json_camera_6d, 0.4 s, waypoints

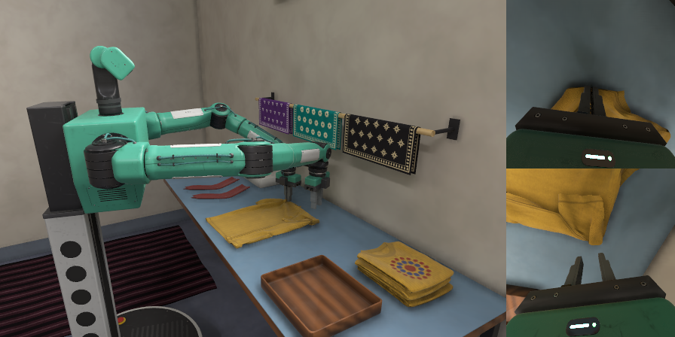R 244 136 1290, 2 95 32, 63 -26 73, 30. L 161 137 1539, 3 95 31, 73 19 -65, 3. Base. Camera 637, -3 -95 -31
{"right": {"position": [0.244, 0.136, 1.290], "rotation": [-0.774, -0.187, 0.605, 0.633, -0.264, 0.728], "gripper": 0.030}, "left": {"position": [0.161, 0.137, 1.539], "rotation": [0.680, -0.245, 0.691, 0.732, 0.190, -0.654], "gripper": 0.003}, "base": [0.000, 0.000, 0.000]}

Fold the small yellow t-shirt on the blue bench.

{"right": {"position": [0.241, 0.133, 1.293], "rotation": [-0.547, -0.256, 0.797, 0.837, -0.197, 0.511], "gripper": 0.030}, "left": {"position": [0.161, 0.137, 1.539], "rotation": [0.679, -0.245, 0.692, 0.733, 0.190, -0.653], "gripper": 0.001}, "base": [0.000, 0.000, 0.000]}
